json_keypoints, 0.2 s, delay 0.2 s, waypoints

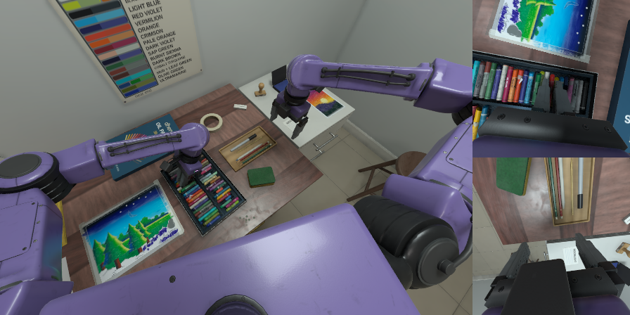R 450 -299 142, 0 0 -100, 93 37 0, 94. L 400 99 33, -17 44 -88, 93 37 0, 12. Base. Head -17 61. Camera 113 -19 635, 47 -14 -87, -29 -96 0
{"right": {"points": [449.6, -299.2, 261.8, 397.1, -320.3, 141.7, 502.5, -277.9, 141.9]}, "left": {"points": [420.5, 46.2, 139.0, 414.7, 104.6, 33.1, 384.6, 92.5, 33.0]}, "base": [0.0, 0.0, 0.000], "head": [-0.294, 1.063]}

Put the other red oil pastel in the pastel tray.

{"right": {"points": [450.0, -299.4, 261.9, 396.7, -319.5, 141.9, 502.9, -278.2, 141.9]}, "left": {"points": [420.8, 46.2, 138.9, 415.4, 104.8, 32.9, 383.6, 92.1, 33.0]}, "head": [-0.293, 1.062]}
